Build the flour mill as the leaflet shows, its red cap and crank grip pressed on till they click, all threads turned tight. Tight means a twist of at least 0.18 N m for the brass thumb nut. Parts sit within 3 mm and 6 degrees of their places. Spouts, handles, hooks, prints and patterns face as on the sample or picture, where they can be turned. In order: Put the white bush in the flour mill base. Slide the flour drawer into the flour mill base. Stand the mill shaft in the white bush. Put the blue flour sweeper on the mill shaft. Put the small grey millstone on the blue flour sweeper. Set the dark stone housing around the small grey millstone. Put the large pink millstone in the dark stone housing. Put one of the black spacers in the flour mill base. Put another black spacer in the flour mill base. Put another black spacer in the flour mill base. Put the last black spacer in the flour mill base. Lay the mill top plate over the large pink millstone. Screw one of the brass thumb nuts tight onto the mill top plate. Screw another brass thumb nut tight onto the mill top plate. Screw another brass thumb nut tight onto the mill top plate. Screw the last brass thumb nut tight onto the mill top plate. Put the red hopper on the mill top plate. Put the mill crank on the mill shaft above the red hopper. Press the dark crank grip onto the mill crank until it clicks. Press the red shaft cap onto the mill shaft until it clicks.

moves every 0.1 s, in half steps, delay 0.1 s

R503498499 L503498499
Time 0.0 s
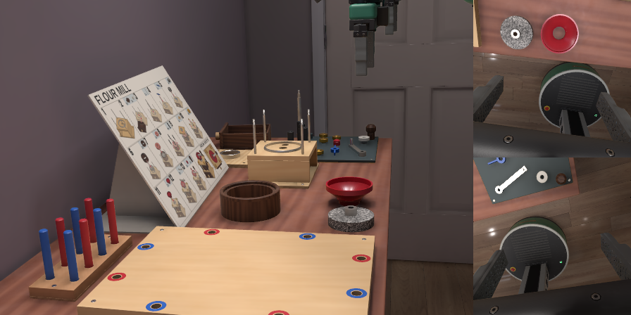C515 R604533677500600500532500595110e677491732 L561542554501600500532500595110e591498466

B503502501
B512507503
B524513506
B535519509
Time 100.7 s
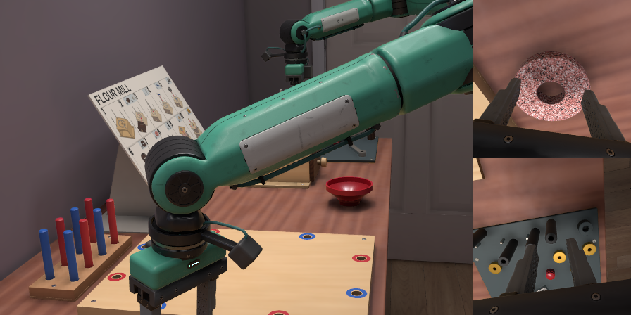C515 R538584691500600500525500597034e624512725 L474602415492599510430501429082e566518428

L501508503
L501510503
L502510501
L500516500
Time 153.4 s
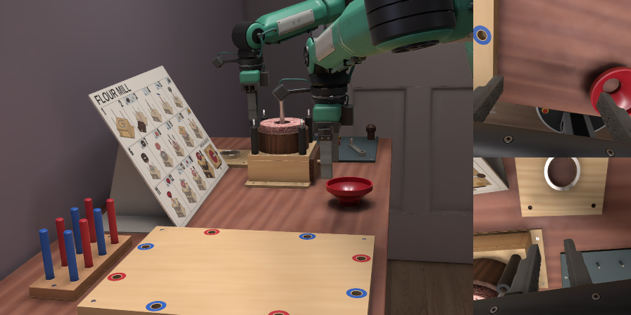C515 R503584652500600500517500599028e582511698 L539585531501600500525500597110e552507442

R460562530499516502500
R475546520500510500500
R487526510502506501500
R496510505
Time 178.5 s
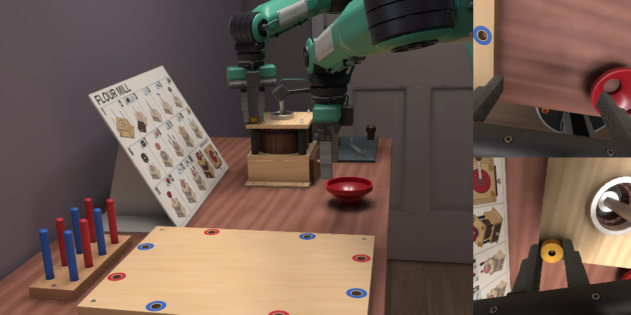C515 R504574605499600500600501496025e566503674 L539585531501600500525500597110e551506442

R504498506501614498500
R504498506501614498500
R505498504501612498500
R505498504501612498500e497488490
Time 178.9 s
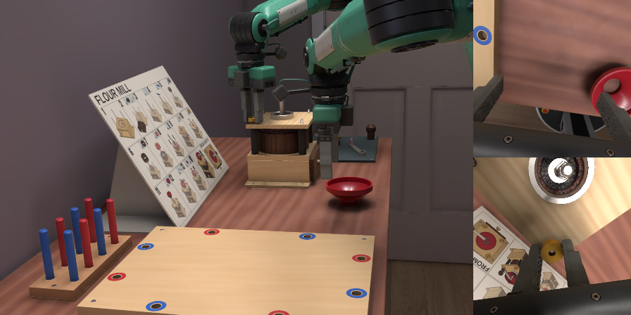C515 R504574605499600500564501423025e566501673 L539585531501600500525500597110e551506442

R505498504501614498500
R505498504501614498500
R505498504501614498500
R505498504501614498500
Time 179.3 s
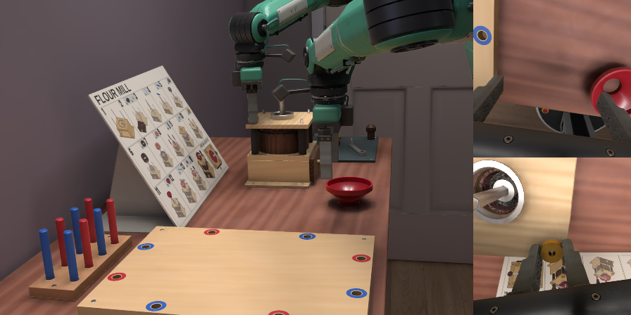C515 R504575605499600500487500401025e566498672 L539585531501600500525500597110e551506442

R505498504500612500500e499484491
R506498502500614500500
R506498502500614500500
R506498502500614500500
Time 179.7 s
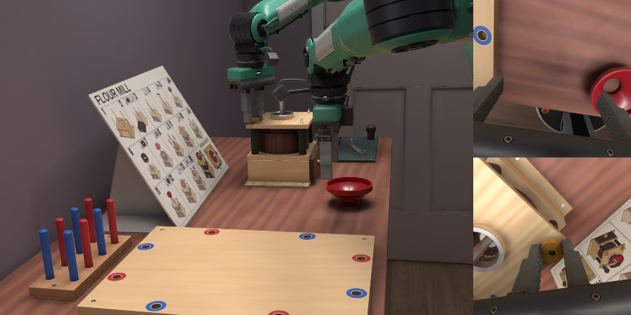C515 R504575605499600500418500443025e566495671 L539585531501600500525500597110e551507442

R504498501500612500500
R504498501500610500500
R504498501500594500500e499482487
R504498501500574500500
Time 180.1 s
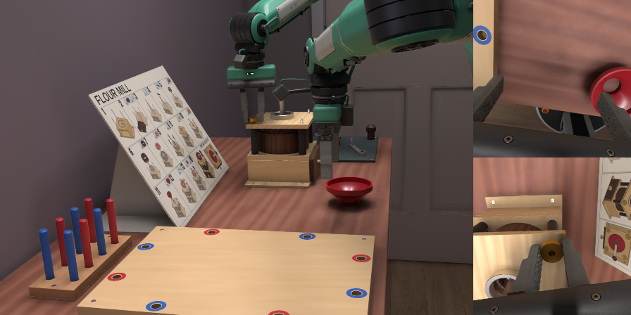C515 R504575605500600500402499519025e566492670 L539585531501600500525500597110e551506442

R504498501500552500500
R503498503500534500500
R503498503500518500500
hold
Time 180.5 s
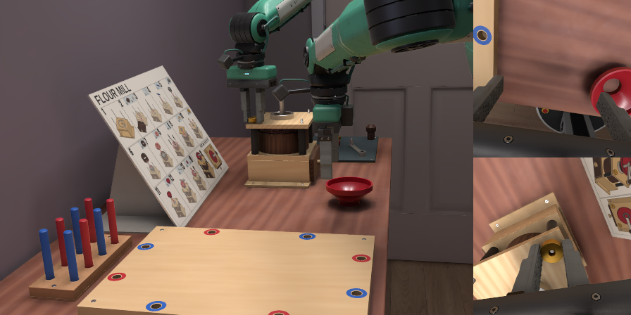C515 R504575605500600500414499551025e566489668 L539585531501600500525500597110e551507442

hold
R502498501500472500510
R502498501500440500507
R504498501500414500500
